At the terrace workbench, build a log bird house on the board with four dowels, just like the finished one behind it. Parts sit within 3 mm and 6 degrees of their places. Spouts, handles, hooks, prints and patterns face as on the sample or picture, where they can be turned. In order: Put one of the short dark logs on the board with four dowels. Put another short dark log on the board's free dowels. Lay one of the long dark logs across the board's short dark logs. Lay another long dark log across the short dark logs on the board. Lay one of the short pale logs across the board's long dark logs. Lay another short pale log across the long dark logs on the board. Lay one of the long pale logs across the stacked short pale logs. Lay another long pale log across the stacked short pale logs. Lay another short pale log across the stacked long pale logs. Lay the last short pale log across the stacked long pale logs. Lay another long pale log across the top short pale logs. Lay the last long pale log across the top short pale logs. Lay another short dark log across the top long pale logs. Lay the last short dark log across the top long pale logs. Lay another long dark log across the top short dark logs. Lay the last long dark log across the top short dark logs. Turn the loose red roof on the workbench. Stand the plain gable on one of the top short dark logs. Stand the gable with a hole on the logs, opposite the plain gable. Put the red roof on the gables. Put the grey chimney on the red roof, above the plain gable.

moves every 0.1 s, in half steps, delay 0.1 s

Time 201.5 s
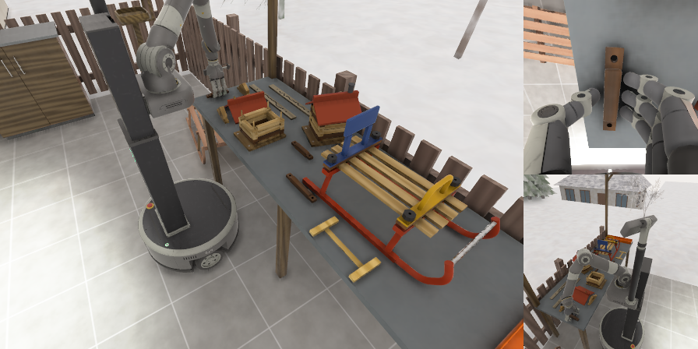C544 R430713652500600500546500411033t500471676i530527678m500527678r470527678e427558604

Rt500512496i500494498m500494498r500494498
Rt500505500i500495500m500495500r500495500
Ri500496500m500496500r500496500
Rt500502500i500499500m500499500r500499500
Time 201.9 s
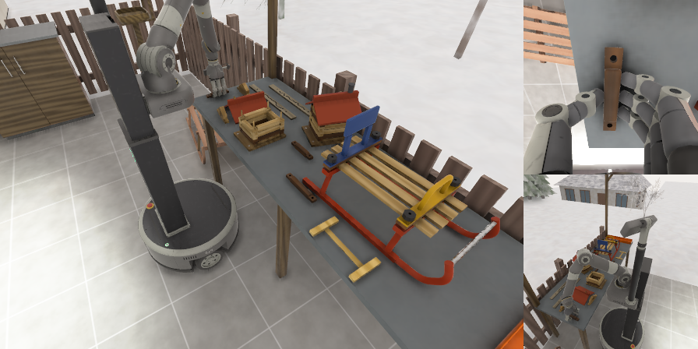C544 R430713652500600500546500411021t500478675i530521678m500522678r470522678e427558604

Rt500513495i500495498m500495498r500495498
Rt500523489i500490496m500490496r500490496
Rt500524488i500488495m500488495r500488495
Rt500525489i500485495m500486495r500486495
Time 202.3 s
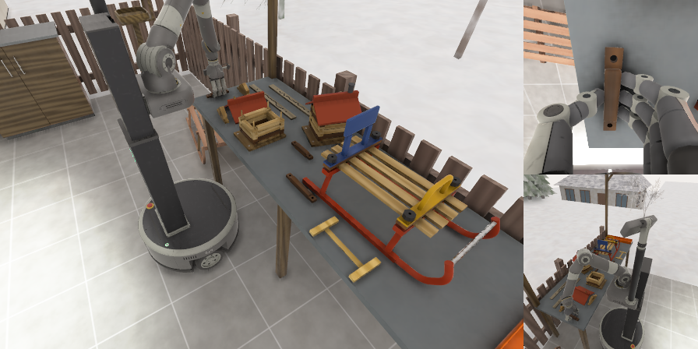C544 R430713652500600500546500411018t500480674i530521678m500521678r470521678e427557604

Rt500524489
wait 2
R500490500
R502476498
R505458495
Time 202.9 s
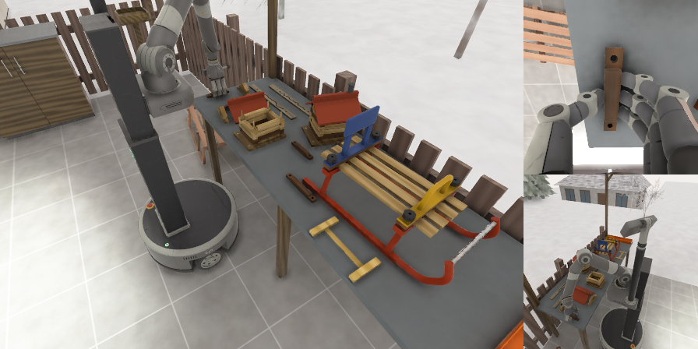C544 R430712652500600500546500411017t500480674i530521678m500521677r470521677e427557603

R508444489500496500500e510462461
R519440476500488500500e517458450
R538446459500480500500
R550452444500472500500
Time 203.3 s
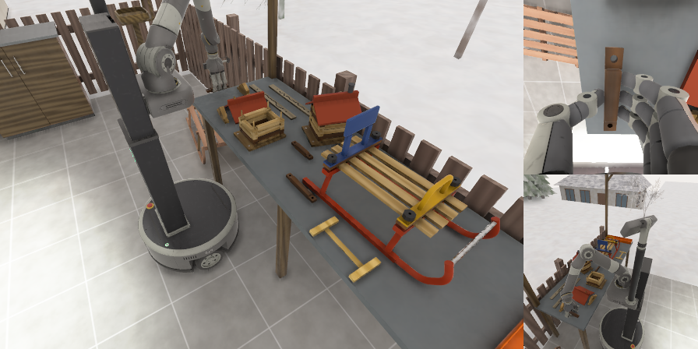C544 R432701649500600500550500413017t500480674i530521678m500521677r470521677e428549595

R556456435498468500500
R560456432498468500500
R560456432498468500500
R560456430498466500500
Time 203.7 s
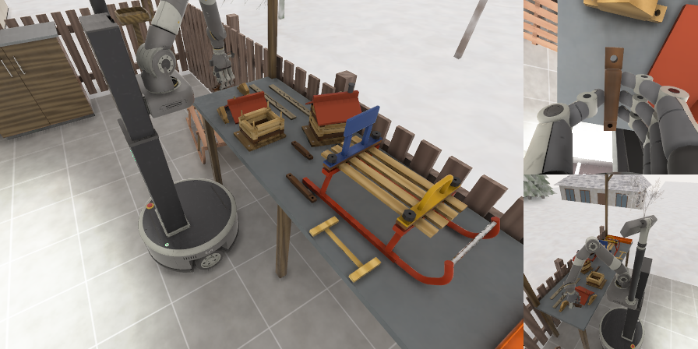C544 R444691636501600500568500427017t500480674i530521678m500521677r470521677e433540581

R560456430498466500500
R560458430498466500500e515474425
R561462428498466500500
R563472428498464500500
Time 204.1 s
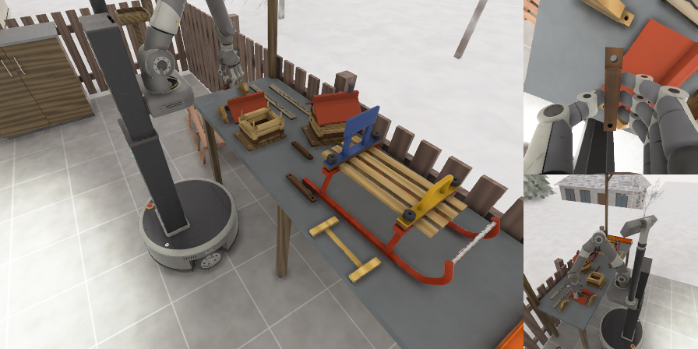C544 R458681621501600500585499447017t500480674i530521678m500521677r470521677e436533564

R565478428498464500500
R563482428498464500500
R563484426498464500500
R563484426500464500500
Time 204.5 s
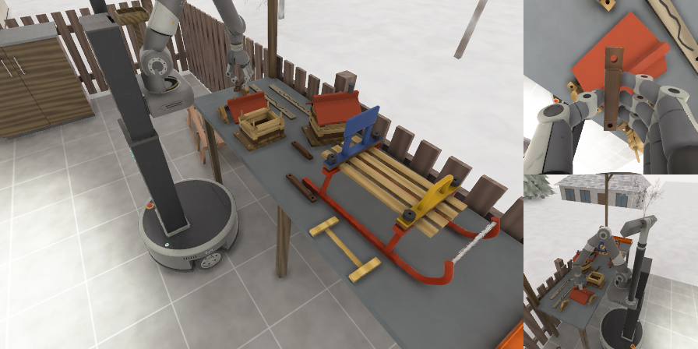C544 R472676604502600500596498472017t500480674i530521678m500521677r470521677e438530551

R565484426500466498500
R565484426498466498500e509500449
R563484426498464498500
R565488426500464500500
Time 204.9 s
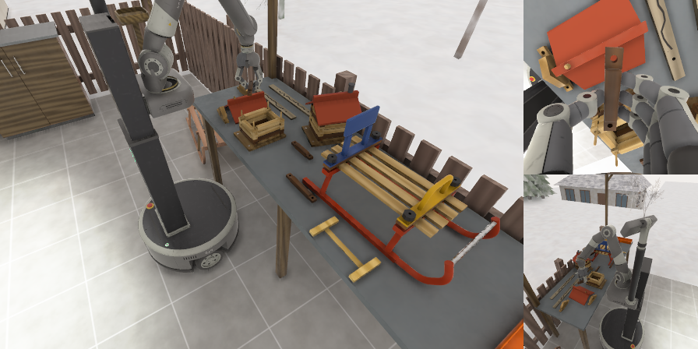C544 R486672588502600500600498499017t500480674i530521678m500521677r470521677e439529539

R565492426500464500500
R563496428498464498500
R560498430498466498500t500523490r500485495
R556500435500468498500
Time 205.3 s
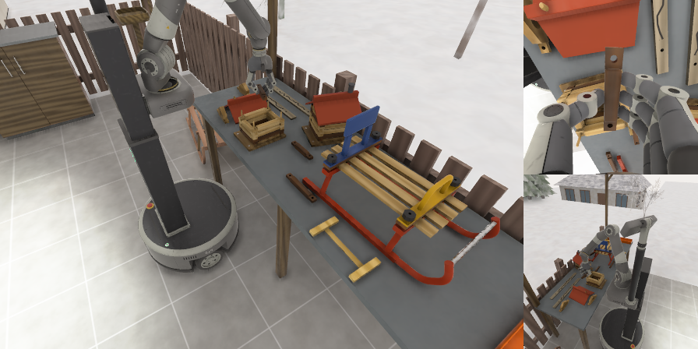C544 R500670572503600501597497526017t500480674i530521678m500521677r470521677e443531529

R551500442500472498500
R539502455498478500500
R529502468498484500500
R519500478500490500500e509508479
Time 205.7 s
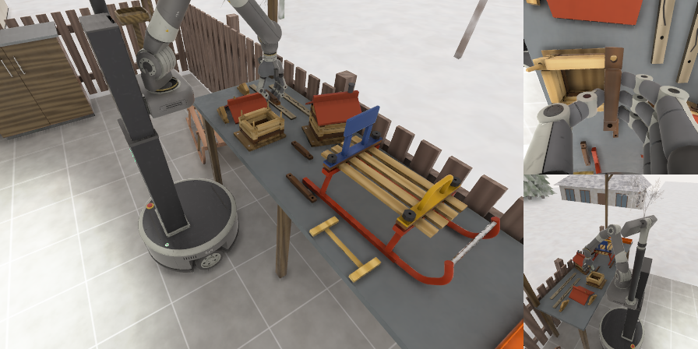C544 R511670559503600502589497546017t500480674i530521678m500521677r470521677e446534521

R512500486500494498500
R507500493
hold
hold
